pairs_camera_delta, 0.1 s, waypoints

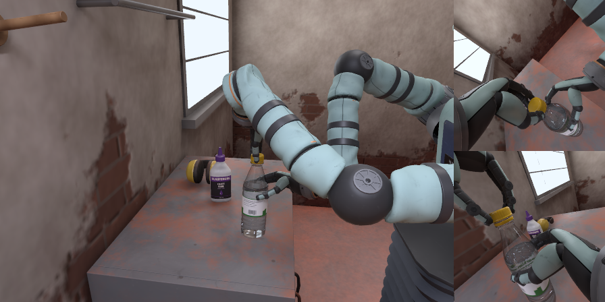R 75 100 801, -92 40 -2, -17 -33 93, 50, tips 14 7 105, 17 69 105, 4 69 105. L 67 10 770, 1 94 34, -18 34 -92, 22, tips 18 -21 104, 20 -58 105, 5 -54 105. Camera 1383, -1 -94 -33

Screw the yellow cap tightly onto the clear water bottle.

R: position x=+0 y=+0 z=+0 rotation rx=+0.3 ry=+0.0 rz=-0.2 grip=-14 thumb thumb_x=+1 thumb_y=+28 thumb_z=-5 index index_x=+0 index_y=-17 index_z=-3 middle middle_x=-1 middle_y=-9 middle_z=-2 | L: position x=+1 y=+1 z=-1 rotation rx=-0.1 ry=+4.0 rz=+1.4 grip=-15 thumb thumb_x=-7 thumb_y=-25 thumb_z=-10 index index_x=-2 index_y=+17 index_z=-5 middle middle_x=+0 middle_y=+10 middle_z=-4
